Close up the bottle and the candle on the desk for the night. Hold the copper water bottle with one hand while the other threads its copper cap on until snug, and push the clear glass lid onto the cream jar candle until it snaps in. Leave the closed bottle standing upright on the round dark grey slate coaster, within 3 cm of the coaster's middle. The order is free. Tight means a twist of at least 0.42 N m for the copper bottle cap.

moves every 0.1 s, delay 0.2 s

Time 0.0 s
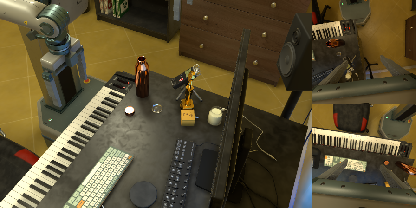C548 R432691436500600500545500589128e351613463 L530685548500600500545500589128e513631630

R499499502 L499499502
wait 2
R498499501500500499500
R497500501500500498500
R496502501501499497500
R495503501502499496500
R494504502502498496500
R494505502502498495500
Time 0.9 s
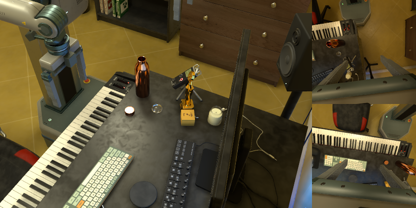C548 R432692436502600500545499589128e350614462 L530685548500600500545500589128e513631630

R494506503502498494500
R493507503503498493500e478525490
R493508504503497492500
R493510505503497491500
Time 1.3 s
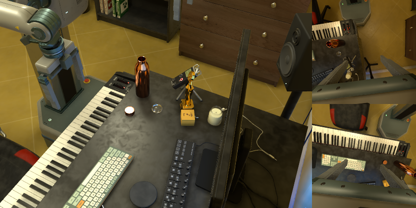C548 R430694436506600503543495590128e345618461 L530685548500600500545500589128e513631630

R494511506504496490500
R494512507504495489500
R494514508504494489500
R493515509504493489500
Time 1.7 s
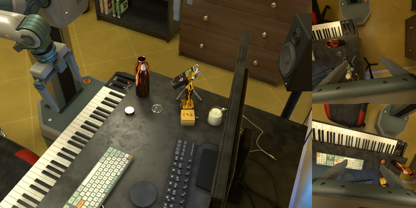C548 R428697437515599507540488591128e336627458 L530685548500600500545500589128e513632630

R493517510503493490500
R492518510503492491500
R492518511503491492500
R492518511502490494500e486542494
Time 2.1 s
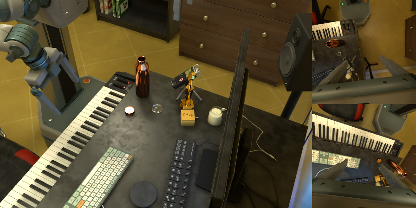C548 R426702438526596513531479593128e327640455 L530685548500600500545500589128e513632630

R493519512502489495500e490538495
R493520512501488496500e495535495
R495520514501487497500e497536495
R497520515501487497500e499536495
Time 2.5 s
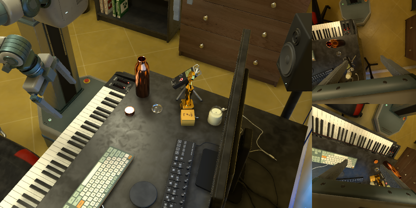C548 R424707441532593518520475595128e321655453 L530685548500600500545500589128e513631630

R500520517501485497500e505537493
R503519519501484497500e508538492
R507518521500483497500
R511517523499482497500e518541490 Le500502496
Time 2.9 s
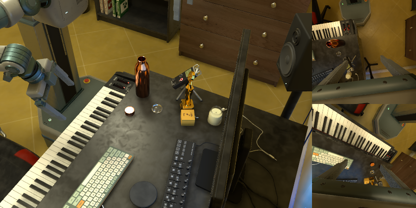C548 R423714445532592524506473596128e320665451 L530685548500600500545500589128e513632630

R514515524499481497500e522541489
R517513525498480497500e526537489
R520511527497478497500e532533488
R522509527496478497500e533527489
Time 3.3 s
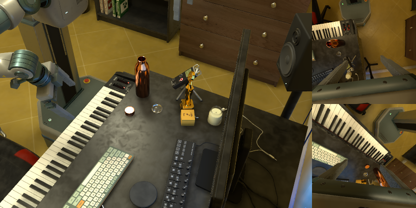C548 R426720451530591529488473596128e323675449 L530685548500600500545500589128e513632630

R523506527496477497500e536522489
R524503526495477497500e537519490
R524501526494477497500e540514490
R524498526493477497500e540511491
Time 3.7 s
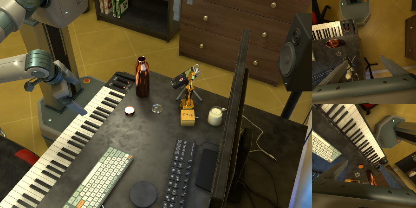C548 R432723459526591533465477591128e333684446 L530685548500600500545500589128e513632630

R523497525493478498500e541505491
R522494523492478498500e541501492
R520493521491478499500e540497493
R518491519491479499500e538493494
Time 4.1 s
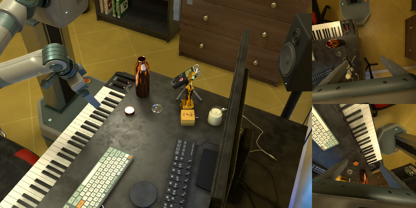C548 R439723466521592533444484581128e344687443 L530685548500600500545500589128e513632630

R516491517490480500500e536490495
R514491514490481500500e534488496
R512490511490482501500e532487497
R510490509490483501500e530487498
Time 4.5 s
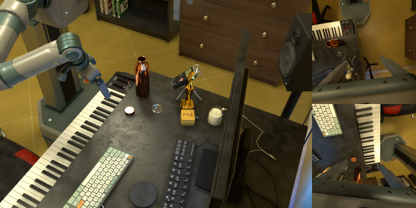C548 R445722472515595528427491567128e356685442 L530685548500600500545500589128e513632630

R508489507490484502500e530483499
R507489506490486502500e526483499
R505489504490487503500e524481499
R504489503491488502500e520483501
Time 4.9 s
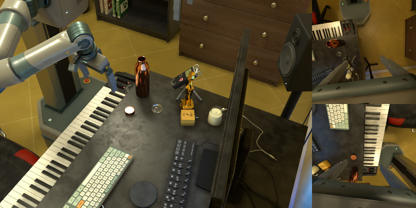C548 R448719475510597521416496555128e365681441 L530685548500600500545500589128e513631630

R503489501491489502500e518483501
R502490501492490502500e516486501
R502490500493492502500e517486502
R502491500493493503500e514487501
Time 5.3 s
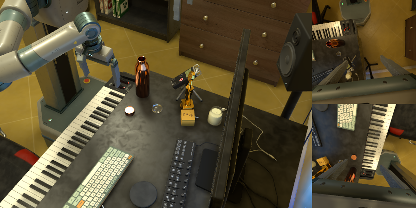C548 R450716476505599511409499541128e371675441 L530685548500600500545500589128e513632630

R501492500494494502500e511489501
R501493500495495502500e509489501
R500494500496496501500
R500495500497497501500
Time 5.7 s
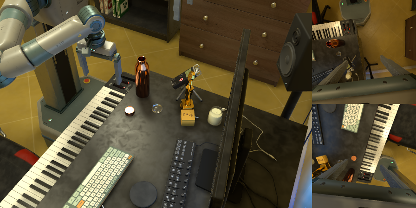C548 R451713475501600504406500534128e375671442 L530685548500600500545500589128e513632630

R500496501498498501500
hold
hold
hold
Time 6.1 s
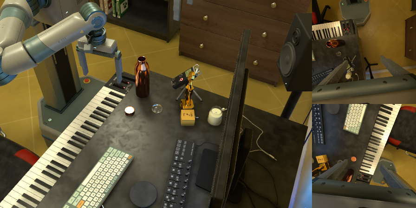C548 R451712475500600501405500530128e377669442 L530685548500600500545500589128e513632630

R499499501
hold
R499499502
R499498502
hold
R499498502
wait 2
R503506502500500500495
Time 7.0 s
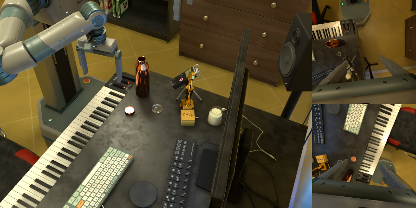C548 R451712475500600500404500529128e377669442 L530685548500600500545500589128e513631630

R507515503500500500483
R515531505
R521545507499500500487
R527556508e522522502
R529561508499500500487
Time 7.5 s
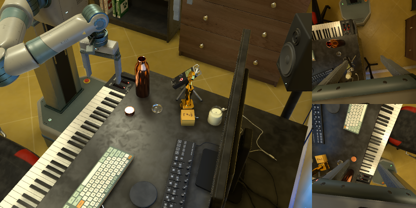C548 R452714476500600500404500529111e378670442 L530685548500600500545500589128e513631630

R530563508
R530564509500500499488
R530564508
R530561508500499499495
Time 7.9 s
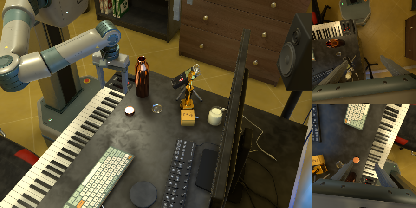C548 R461733478499600500404499529085e385677443 L530685548500600500545500589128e513631630

R525551507
R518538506
R511522504499500499500
hold
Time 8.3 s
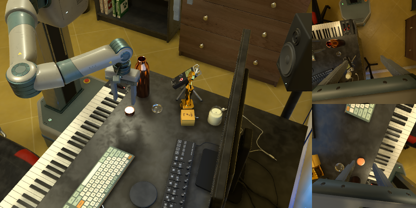C548 R471753480499600500404499529068e393687445 L530685548500600500545500589128e513631630

hold
hold
hold
hold
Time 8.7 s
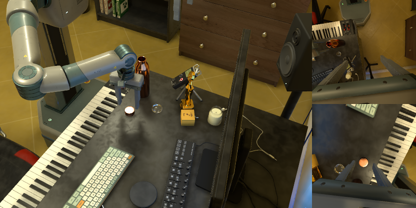C548 R473758481500600500404500529068e396690446 L530685548500600500545500589128e513631630

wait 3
R500506502
R501513502
R501521503e504507502
R501525503
R500523502
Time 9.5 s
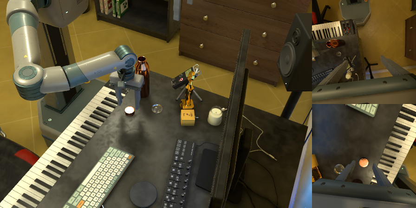C548 R473760481500600500404500529068e396691446 L530685548500600500545500589128e513631630

R500518502
R500511501
R500506501500500500460
R500502501501500500460
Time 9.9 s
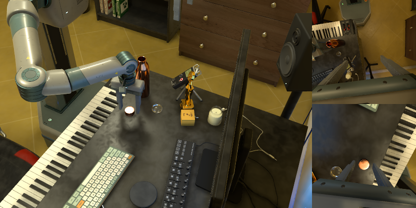C548 R474767481500600500404500529068e396693447 L530685548500600500545500589128e513631630

R500500501501500500460
R500499501500500500460
R499498501500499500490 L499500501499499501500
R499490501500493500490 L495505500498496504500
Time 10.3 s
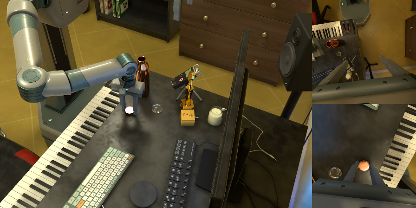C548 R474769481500600500404500529042e396694447 L530685548500600500545500589128e513631630

R499478501500485499490 L489512498496491508495
R500458501500472499500 L478523494492482516500
R500441501500459500500 L469533490488473523497
R500429502500450500500 L463540487485467529500e524547533
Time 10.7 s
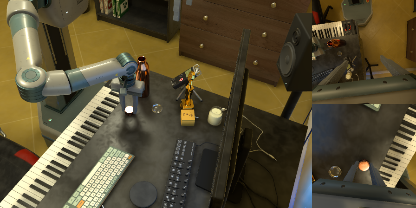C548 R474767481500600500403500524042e396693447 L529686547497600499542503591123e514633631

R500423503500445500500 L460543486483463533496e525554542
R501420506500441500500 L459544484482462534500e523558548
R501420510499437500500 L459543483482461535496e519560553
R503422517499435500500 L460542483482461535500
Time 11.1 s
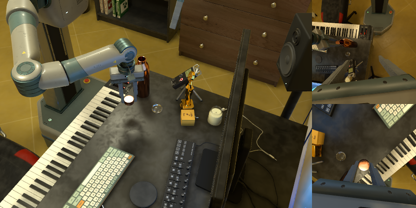C548 R474748481501600500403501478042e396684446 L520698543475595480510523597116e520644640

R505426526500435500500e524464509 L462541483482461536497
R509434538500437501500e530458513 L464541483481461536500
R512442548500439501500e537457518 L465541483481461535496
R514455554500439500500e541466521 L468540485482461534500
